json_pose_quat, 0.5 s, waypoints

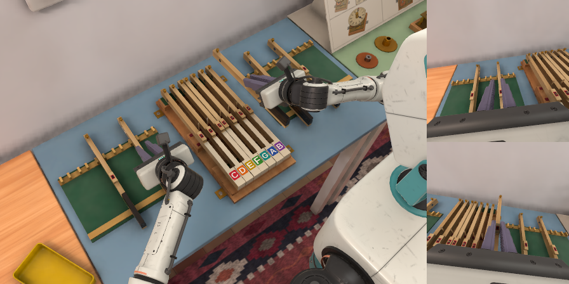R 580 -106 1001, 82 -4 -57, -5 -100 0, 13. L 596 251 979, 81 -6 -58, -7 -100 1, 17. Base. Camera 72 448 1870, 41 -33 -85, -63 -78 0
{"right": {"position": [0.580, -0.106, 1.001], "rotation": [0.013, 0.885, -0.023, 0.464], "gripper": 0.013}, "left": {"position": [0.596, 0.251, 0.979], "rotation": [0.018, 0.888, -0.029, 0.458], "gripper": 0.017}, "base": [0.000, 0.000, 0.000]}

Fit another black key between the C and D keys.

{"right": {"position": [0.588, -0.008, 0.993], "rotation": [0.015, 0.885, -0.030, 0.465], "gripper": 0.000}, "left": {"position": [0.612, 0.342, 0.959], "rotation": [0.018, 0.885, -0.030, 0.464]}}
